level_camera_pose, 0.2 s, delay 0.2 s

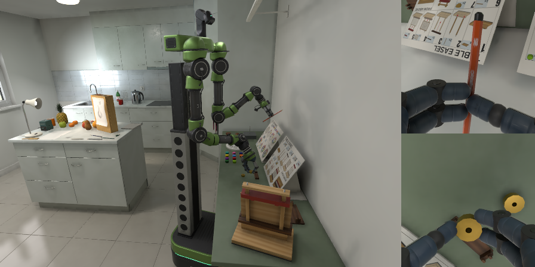R 327 749 1386, 11 99 3, -72 6 69, 19, tips 0 -19 145, 12 15 146, -12 18 146. L 526 424 1622, 38 69 -62, 42 47 78, 0, tips 0 7 128, 12 -7 130, -12 -7 130. Base. Camera 1618, -1 32 95, 100 3 0
R582687597511599503428506569019t500500500i500500500m500500500 L631606655538569438542547578000t500500500i500500500m500500500 B500500500

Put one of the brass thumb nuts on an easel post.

R582685596515599504428508569003t500507497i500494498m500493498 L632606655538569438542547578000t500492498i500518482m500518482
